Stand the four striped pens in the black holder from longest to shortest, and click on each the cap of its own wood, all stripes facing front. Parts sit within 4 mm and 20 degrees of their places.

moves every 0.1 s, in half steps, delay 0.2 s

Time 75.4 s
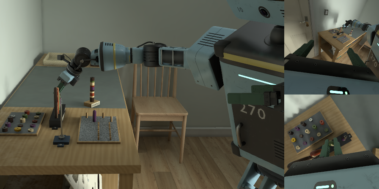C517 R410618620444582513521498598014e517565609 L555547421424523561564505577110e645591370

R504502501
hold
hold
hold
hold
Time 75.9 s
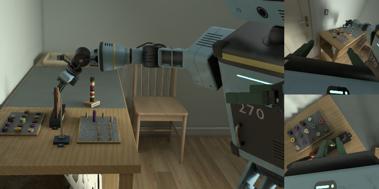C517 R411618620446583513522499598028e517566610 L554547421424523561564505577110e645591370

hold
hold
R517478494500498500500
R537460489500498500506
R564468484500496500500
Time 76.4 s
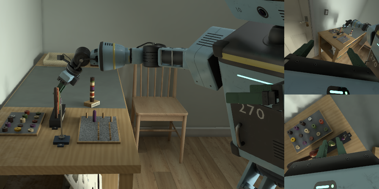C517 R413615619446583512521499598028e518567610 L554547421424523561564505577110e645591370

R588488479500494500500
R602508476500492500500e592564529
R603518472500490500500
R604524470500488500500
R603528467501488498500
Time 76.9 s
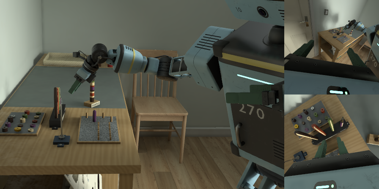C517 R437614613445583509514499599034e539583617 L554547421424523561564505577110e645590370

R603530467499490497500
R596532469498490499500
R570542476498492499500
R541548484498494499500
R516536491
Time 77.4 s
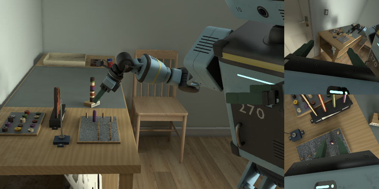C517 R460623605444583504506499600034e563594618 L554547421424523561564505577110e645591370

R503518497
hold
hold
hold
R489518500
R480536501
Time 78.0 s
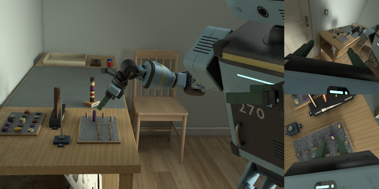C517 R461626605445583503505500600034e566596617 L554547421424523561564505577110e645591370

R476540501
R476534501502500501500
R478532500
R480530501
R489518500
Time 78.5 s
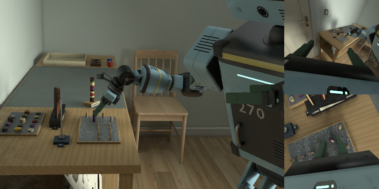C517 R456635605445583504505499600034e561598616 L554547421424523561564505577110e646591370

hold
R500500500
R500500500500500500466
hold
hold
